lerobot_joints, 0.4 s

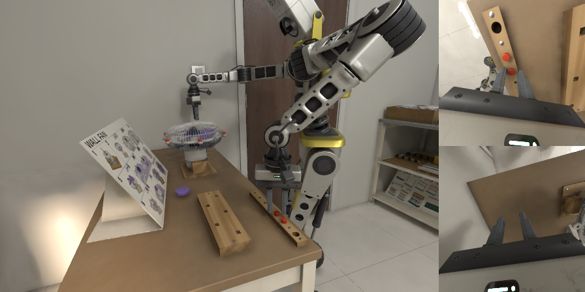R joints 87 5 -87 38 86 -90 -1, 599 -86 197, -1 0 -100, -56 83 0, 32. L joints 74 119 -122 118 73 -46 -82, 126 493 36, 0 -1 -100, 100 7 0, 25. Torso joints 469. Base. Camera 101 1026 371, 30 -91 -28, -95 -30 -6
{"right_j1.pos": 87.1, "right_j2.pos": 4.7, "right_j3.pos": -86.8, "right_j4.pos": 37.7, "right_j5.pos": 86.1, "right_j6.pos": -89.9, "right_j7.pos": -1.3, "right_grip.pos": 29, "left_j1.pos": 73.6, "left_j2.pos": 119.1, "left_j3.pos": -122.1, "left_j4.pos": 118.4, "left_j5.pos": 72.5, "left_j6.pos": -45.7, "left_j7.pos": -81.9, "left_grip.pos": 22, "t1.pos": 469.5, "forward.pos": 0.0, "left.pos": 0.0, "turn_left.pos": 0.0}

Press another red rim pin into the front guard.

{"right_j1.pos": 87.1, "right_j2.pos": 4.7, "right_j3.pos": -86.8, "right_j4.pos": 37.8, "right_j5.pos": 86.1, "right_j6.pos": -89.9, "right_j7.pos": -1.3, "right_grip.pos": 29, "left_j1.pos": 73.7, "left_j2.pos": 117.8, "left_j3.pos": -123.6, "left_j4.pos": 117.4, "left_j5.pos": 71.8, "left_j6.pos": -44.2, "left_j7.pos": -81.1, "left_grip.pos": 22, "t1.pos": 469.5, "forward.pos": 0.1, "left.pos": 0.0, "turn_left.pos": 0.0}
